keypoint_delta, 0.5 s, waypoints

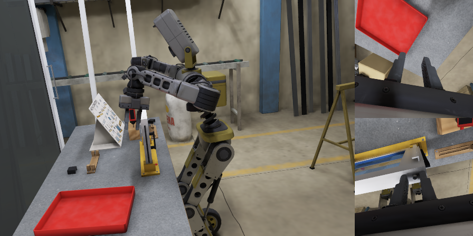R -240 400 1664, 0 100 0, -13 0 99, 23. L -209 374 1097, -19 97 -16, 93 23 29, 32. Base. Camera 1436, -2 31 95, 100 8 0

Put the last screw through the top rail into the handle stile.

R502461543495501500503501501 B500500500
